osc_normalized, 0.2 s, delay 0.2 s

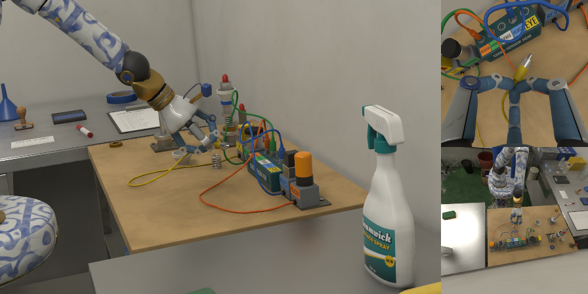R 581 149 94, 61 2 -79, -63 -59 -50, 1, tips 0 -10 132, 5 7 130, -6 4 130. Base. Camera 353 -1364 535, 16 95 -28, 98 -19 -9

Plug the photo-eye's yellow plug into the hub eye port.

[0.061, -0.030, 0.045, 0.278, -0.096, -0.292, 0.99, 0.000, -0.028, 0.029, 0.035, 0.017, 0.042, -0.030, 0.019, 0.042, 0.000, 0.000, 0.000]
